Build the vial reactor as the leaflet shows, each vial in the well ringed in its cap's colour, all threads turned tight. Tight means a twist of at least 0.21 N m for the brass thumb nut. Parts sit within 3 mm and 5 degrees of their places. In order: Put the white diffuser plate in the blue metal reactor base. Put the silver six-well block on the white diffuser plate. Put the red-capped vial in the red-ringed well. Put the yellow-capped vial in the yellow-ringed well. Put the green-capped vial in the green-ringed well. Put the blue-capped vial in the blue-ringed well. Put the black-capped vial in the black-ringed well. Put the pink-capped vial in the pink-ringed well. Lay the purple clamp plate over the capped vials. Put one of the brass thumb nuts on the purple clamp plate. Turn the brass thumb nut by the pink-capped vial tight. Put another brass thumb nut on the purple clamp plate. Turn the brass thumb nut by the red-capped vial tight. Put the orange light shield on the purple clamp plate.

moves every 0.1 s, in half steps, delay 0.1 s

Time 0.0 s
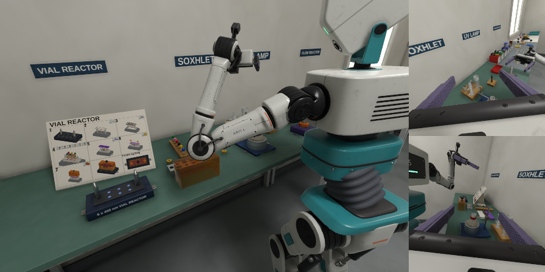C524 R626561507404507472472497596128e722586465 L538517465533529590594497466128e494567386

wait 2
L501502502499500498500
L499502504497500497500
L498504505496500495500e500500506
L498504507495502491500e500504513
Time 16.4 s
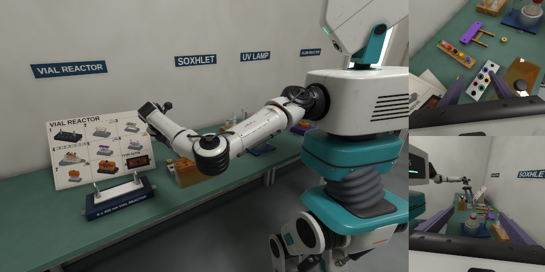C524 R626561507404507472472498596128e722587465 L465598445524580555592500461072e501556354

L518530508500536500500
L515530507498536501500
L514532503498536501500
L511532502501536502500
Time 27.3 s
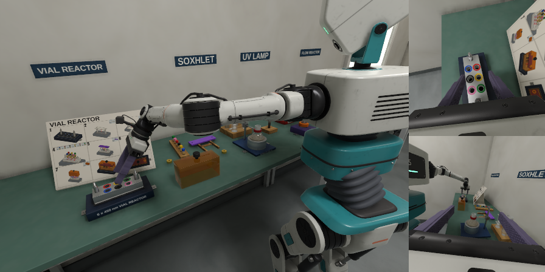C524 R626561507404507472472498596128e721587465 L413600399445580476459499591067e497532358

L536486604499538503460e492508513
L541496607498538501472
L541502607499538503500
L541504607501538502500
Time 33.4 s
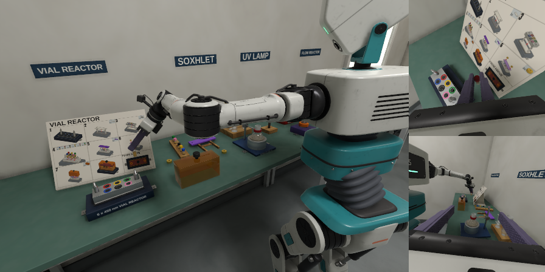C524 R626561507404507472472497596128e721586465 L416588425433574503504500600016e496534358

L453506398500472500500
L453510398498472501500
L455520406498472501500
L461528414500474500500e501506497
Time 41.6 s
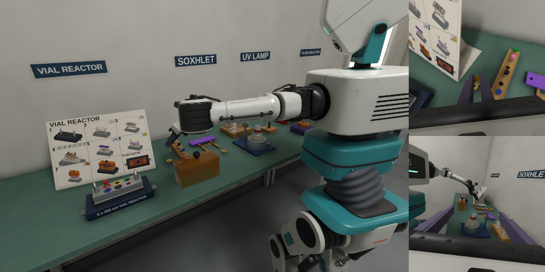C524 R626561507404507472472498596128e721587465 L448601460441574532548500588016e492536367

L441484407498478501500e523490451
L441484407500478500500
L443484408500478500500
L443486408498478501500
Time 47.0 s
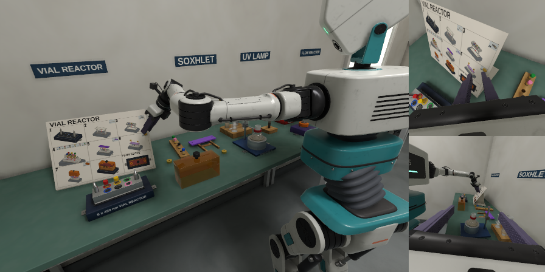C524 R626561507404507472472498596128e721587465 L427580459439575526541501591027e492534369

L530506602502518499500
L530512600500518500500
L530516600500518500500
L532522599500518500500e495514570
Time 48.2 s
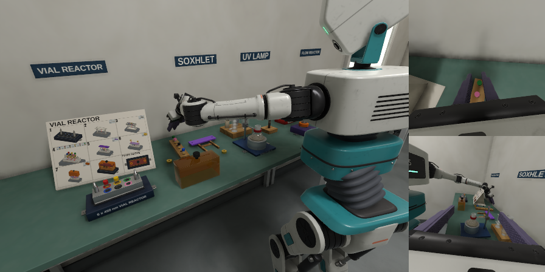C524 R626561507404507472472498596128e721587465 L444604515454575548573500569027e490546409

L502514499
hold
L500500500
hold
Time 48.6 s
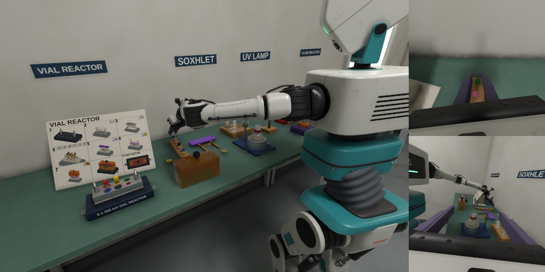C524 R626561507404507472472497596128e721587465 L445608515455574550574500567027e490548409

L500506500
L500518500501500497500
L499526498
L500528500500500500500
L500522500500500500496
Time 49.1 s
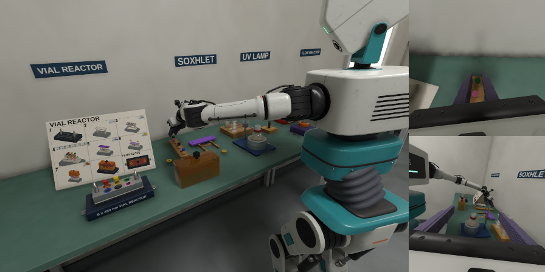C524 R626561507404507472472498596128e721587465 L444612515456574550574499567027e490549409

L500514500
L497506499500500500496
hold
L500500500500500500496
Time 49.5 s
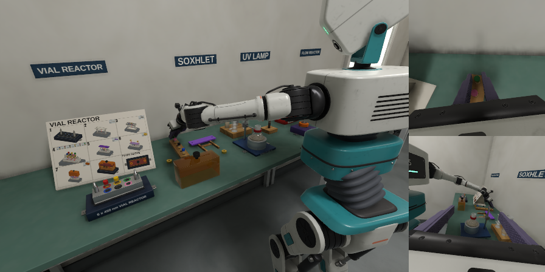C524 R626561507404507472472498596128e721587465 L444615515456574550574499567023e491550410

hold
L500500500500500500496
hold
L500500500500500500496
hold
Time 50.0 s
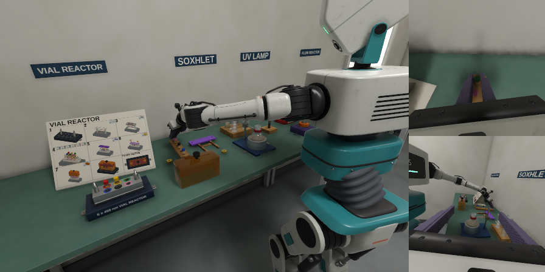C524 R626561507404507472472498596128e721587465 L444615515456574550574499567019e491550410

L500500500500500500496
hold
L500500500500500500496
hold
L500488500500500500505
L500466500
L499438496500494500500
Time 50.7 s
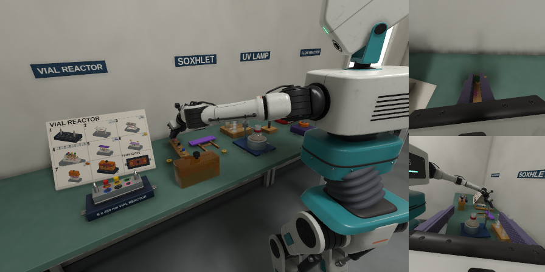C524 R626561507404507472472498596128e721587465 L444614515456574550574499567016e491550410

L496414489500486500500
L494404477500482500500
L487404458498482501500
L483414440498482501500
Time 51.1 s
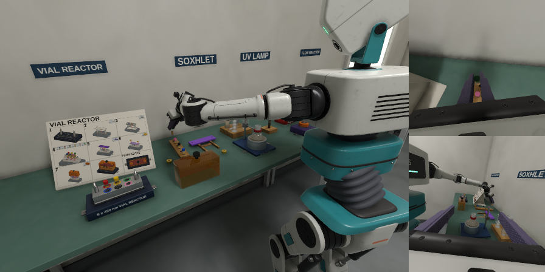C524 R626561507404507472472498596128e721587465 L444597513452574546568499573016e490545407

L480432422500480500500
L476450409500480500500
L473466401500480500500
L473482397500480500500
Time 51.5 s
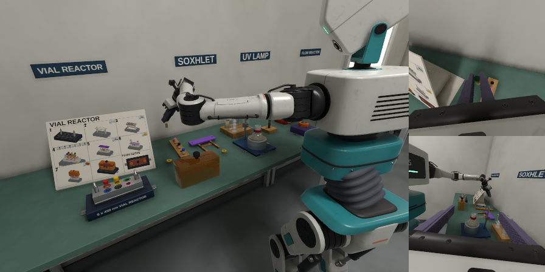C524 R626561507404507472472498596128e721587465 L439581496445574539557500582016e488540396

L475494394499480498500
L474502392499480498500
L472508393498482501500
L474514392498482501500e515488429
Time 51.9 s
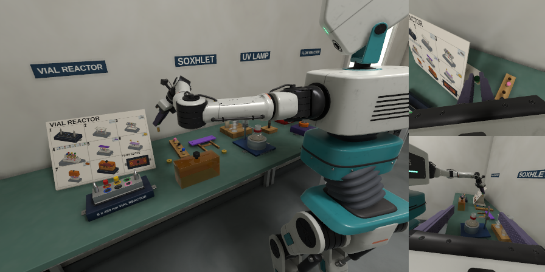C524 R626561507404507472472498596128e721587465 L433579473440574530544499590016e489537379

L475518394499480498500
L475520394499480498500
L475522394498480501500
L475520394500480500500
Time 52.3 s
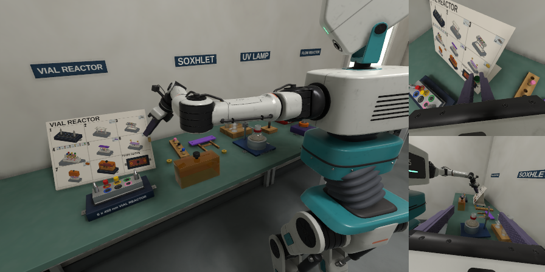C524 R626561507404507472472498596128e721587465 L428583449436574521531500595016e494534364

L475522394500480500500
L475524396499480498500e529492451
L475526396497480499500e530498453
L476528398498482501500
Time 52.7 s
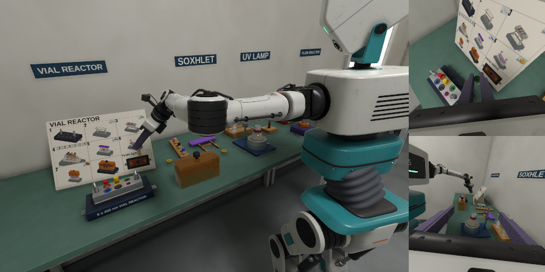C524 R626561507404507472472498596128e721587465 L422587426434574511516500599016e500531351

L477528402500482500500
L482530421500484500500
L489532451500490500500
L493524475498494501500
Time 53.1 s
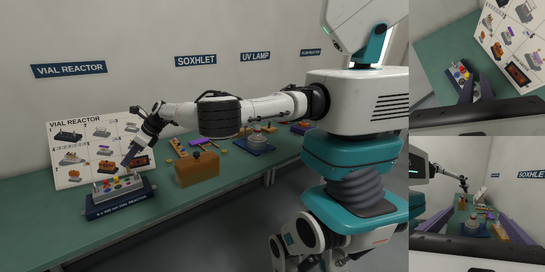C524 R626561507404507472472497596128e721587465 L417594405433574502503500600016e506529344

L498512490
hold
hold
hold
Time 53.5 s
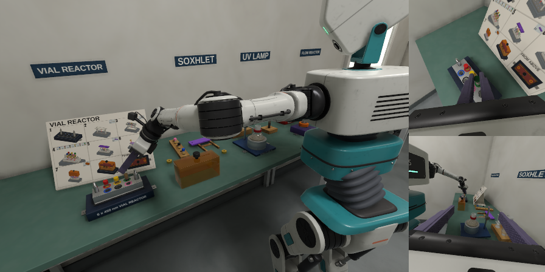C524 R626561507404507472472498596128e721587465 L416597401433574500500501600016e506529344

L498500501
L498502501
L499506503
L500508500
L500512500
L500514500
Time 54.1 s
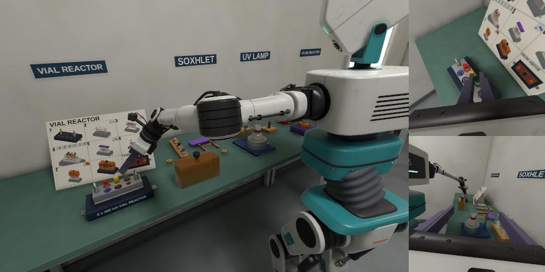C524 R626561507404507472472498596128e721587465 L416598402433574500500501600016e506529344

L500518500
L500524500
L500522500
L500516500
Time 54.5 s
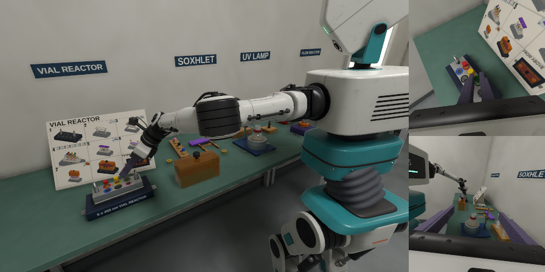C524 R626561507404507472472498596128e721587465 L416603402433574500500501600016e505530345

L500510500
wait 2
L500502500500500500510
L500502500500500500508
hold
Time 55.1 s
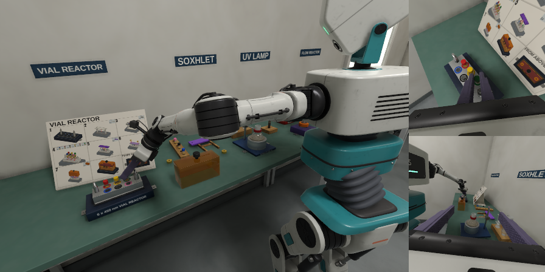C524 R626561507404507472472497596128e721587465 L416605402433574500500501600016e505530345

hold
L500500500
hold
L500488500
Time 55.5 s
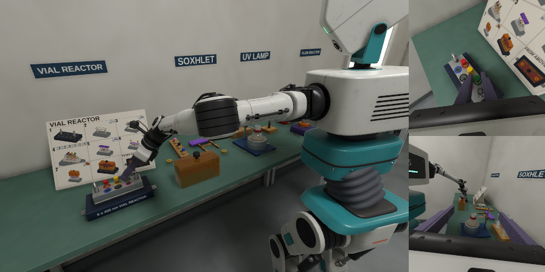C524 R626561507404507472472498596128e721587465 L416605402433574500500501600024e504530345

L500468500e509502488
L514458521501506497500
L537464555500516494500
L554478578499522492503
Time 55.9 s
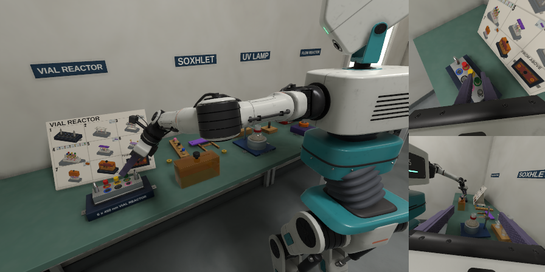C524 R626561507404507472472497596128e721586465 L417599403433575501502500600024e506530344

L560494589499524492500
L560504591499524492500
L563508592499524492500
L563510592499524492500
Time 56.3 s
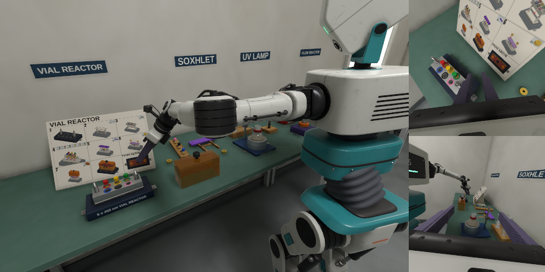C524 R626561507404507472472498596128e721586465 L430597422439579512519500598027e503530348

L562512590497524492500e474516539
L562512588497524492500
L562512590497524492500
L562512590497522492500
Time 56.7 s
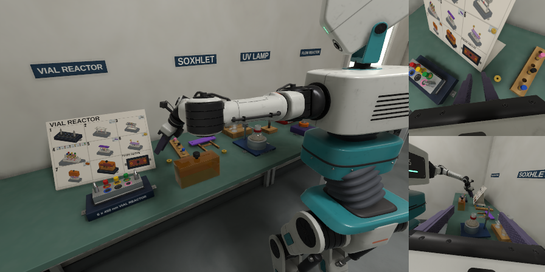C524 R626561507404507472472497596128e721586465 L444599442447582521537501593027e497532356

L562514590497524492500
L560518585497524492500
L556522580497522492500
L547528564497518492500
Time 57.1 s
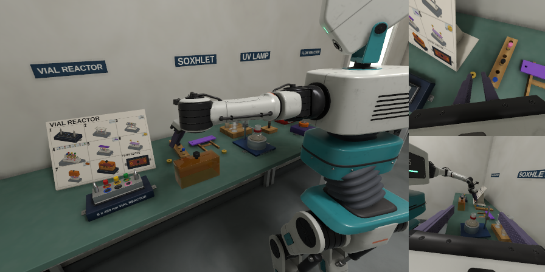C524 R626561507404507472472498596128e721586465 L458602462456585527553500585027e492535369

L529534538499514496500
L512526517499508498500
L504512505
hold
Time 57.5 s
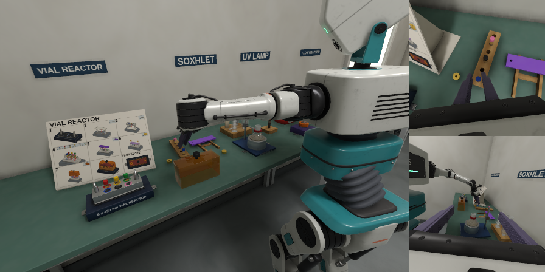C524 R626561507404507472472498596128e721586465 L465609471462587530562500579027e490537377

hold
hold
L502510499
L502522499
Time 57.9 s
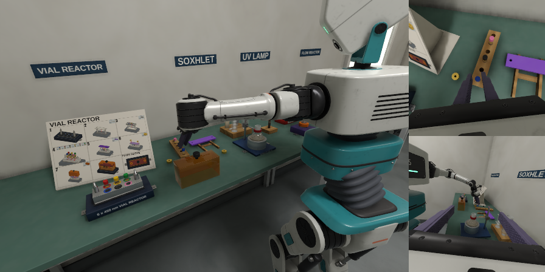C524 R626561507404507472472498596128e721586465 L465609472462587530562500579027e490537377

L502526499
L499526498500500500496
L500520500
L500510500500500500496
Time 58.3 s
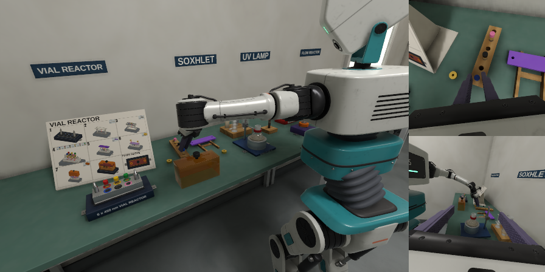C524 R626561507404507472472498596128e721586465 L465615471462588530562500579026e489538378

L500504500500500500496
hold
hold
hold
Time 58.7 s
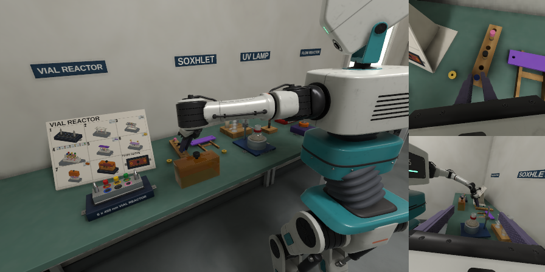C524 R626561507404507472472498596128e721586465 L465616471462587530562500579022e489538378

L500500500500500500496
hold
L500500500500500500496
hold
L500500500500500500496
L500496500500500500505
L497476499
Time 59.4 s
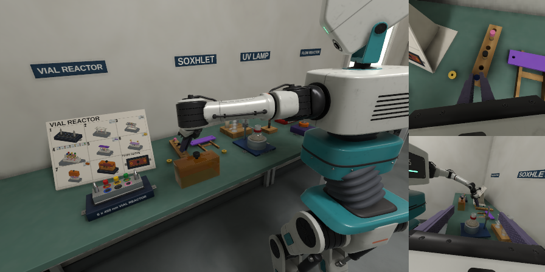C524 R626561507404507472472498596128e721586465 L465616471462587530562500579016e489538378

L494456494
L477446466
L456446437
L445454420e524486425
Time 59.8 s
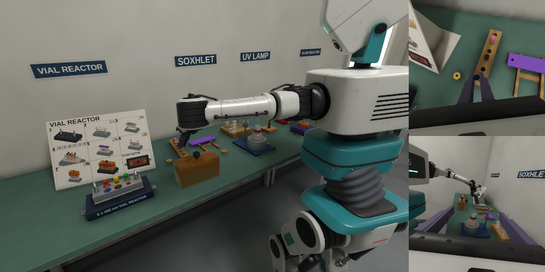C524 R626561507404507472472498596128e721586465 L463608468462587530562500579016e490536374

L442462417500498500500e528490430
L440468417e529490439
L440470415e530490442
L439470414e532490446
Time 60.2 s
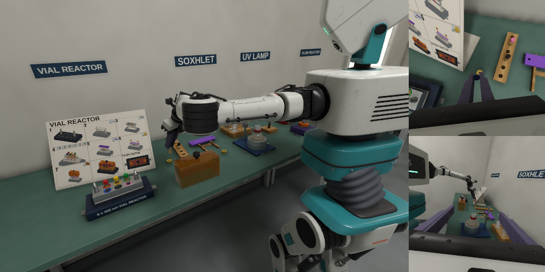C524 R626561507404507472472498596128e721587465 L450599450462587530561499579016e496533358

L439472414500498500500e530494453
L437474414e525498463
L437476414498498501500e523498468
L438478412e520498474
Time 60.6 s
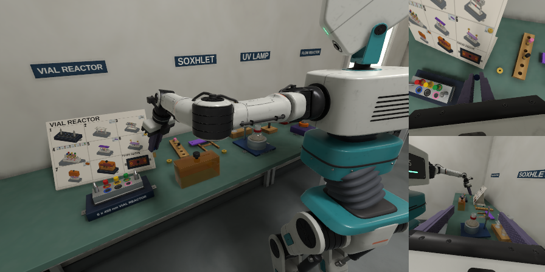C524 R626561507404507472472498596128e721587465 L437592431462587530561499580016e503532347

L438478412e516506479
L438482412500498500500
L438488412
L436494412
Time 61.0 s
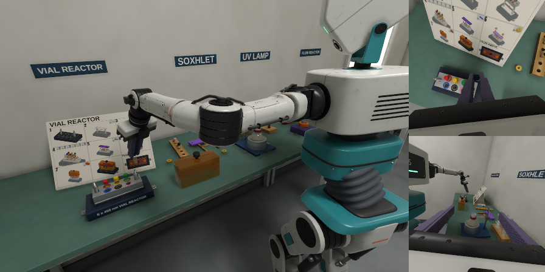C524 R626561507404507472472497596128e721586465 L423588411462588530560499580016e506532343

L437504414
L444524420499498503500
L452540432
L471546460
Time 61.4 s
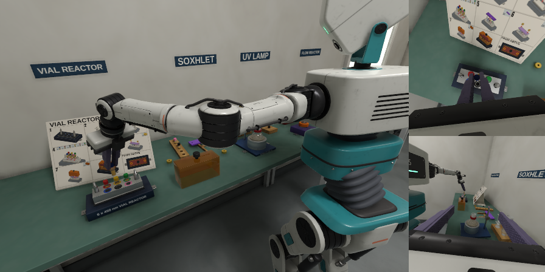C524 R626561507404507472472498596128e721586465 L410589392462587529559499581016e505534344

L488542483e493520505
L496526495
L500508500500500500500
hold
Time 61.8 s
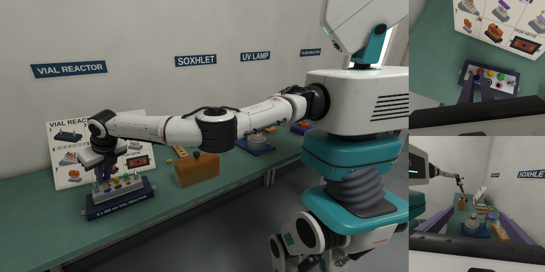C524 R626561507404507472472498596128e721587465 L405598387461587529559500581016e504538346

hold
hold
L503504501
L503508501
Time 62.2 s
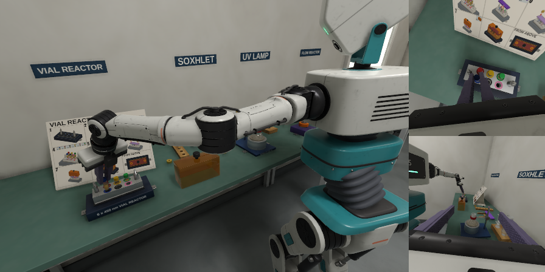C524 R626561507404507472472497596128e721587465 L406598387461587529559499581016e504538346

L500510500
L499510498
L500514500
L500520500
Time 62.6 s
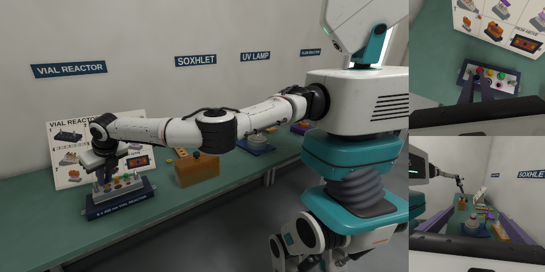C524 R626561507404507472472498596128e721587465 L406600387461587529559499581016e504538345

L500522500
L500522500
L500516500
L500510500
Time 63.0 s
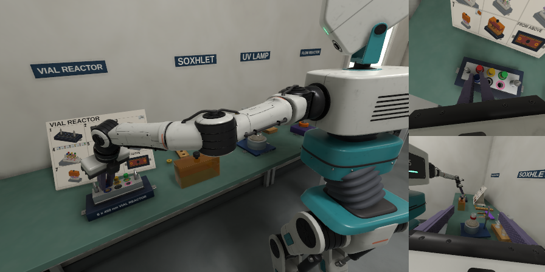C524 R626561507404507472472498596128e721587465 L406605387461587529559500581016e504539346

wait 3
L500502500500500500510
L500502500500500500508
hold
hold
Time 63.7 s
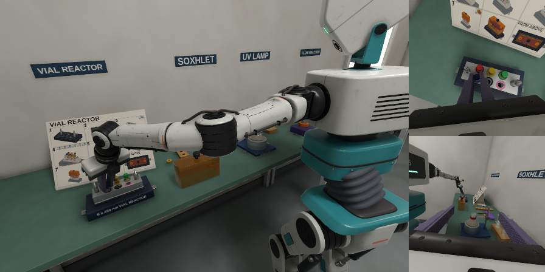C524 R626561507404507472472498596128e721587465 L406605387461587529559499581016e504540346

hold
hold
L500488500
L500468500
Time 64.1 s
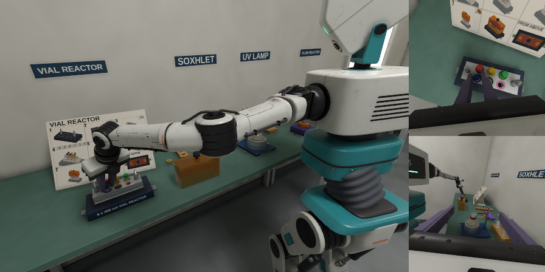C524 R626561507404507472472498596128e721587465 L406605387461587529559499581024e504540346

L509460520
L526464554501500502500e505486492
L539476577501500504503e509492488
L544488586503500503500
